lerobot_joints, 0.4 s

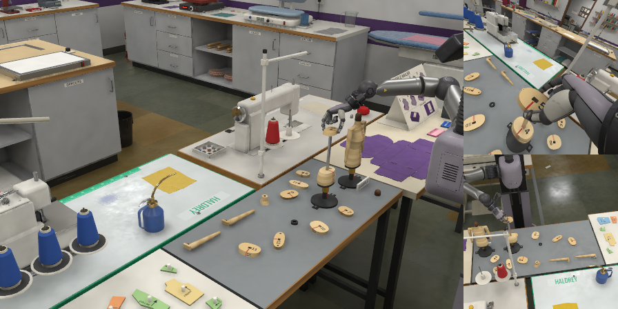R joints 118 54 68 102 110 41 -141, 536 -61 1078, -13 50 -86, 97 25 0, 28, tips 14 11 105, 13 66 105, 5 38 52, -8 36 47. Torso joints 779. Base. Camera -324 1479 1795, 60 -67 -43, -75 -66 0
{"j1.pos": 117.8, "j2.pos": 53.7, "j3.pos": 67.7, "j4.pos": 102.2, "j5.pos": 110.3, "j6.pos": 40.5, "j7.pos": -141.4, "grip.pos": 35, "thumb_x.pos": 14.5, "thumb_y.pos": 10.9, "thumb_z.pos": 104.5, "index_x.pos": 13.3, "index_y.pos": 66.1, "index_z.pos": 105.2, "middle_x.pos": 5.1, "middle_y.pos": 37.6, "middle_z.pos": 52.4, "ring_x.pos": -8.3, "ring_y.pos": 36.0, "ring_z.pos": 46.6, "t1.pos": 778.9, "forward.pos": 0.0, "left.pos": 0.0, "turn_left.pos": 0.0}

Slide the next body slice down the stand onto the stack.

{"j1.pos": 116.9, "j2.pos": 54.0, "j3.pos": 66.9, "j4.pos": 102.8, "j5.pos": 109.2, "j6.pos": 39.1, "j7.pos": -141.1, "grip.pos": 16, "thumb_x.pos": 14.5, "thumb_y.pos": 33.9, "thumb_z.pos": 99.5, "index_x.pos": 14.8, "index_y.pos": 44.5, "index_z.pos": 100.3, "middle_x.pos": 5.1, "middle_y.pos": 37.6, "middle_z.pos": 52.7, "ring_x.pos": -8.3, "ring_y.pos": 35.5, "ring_z.pos": 47.0, "t1.pos": 778.9, "forward.pos": 0.0, "left.pos": 0.0, "turn_left.pos": 0.0}
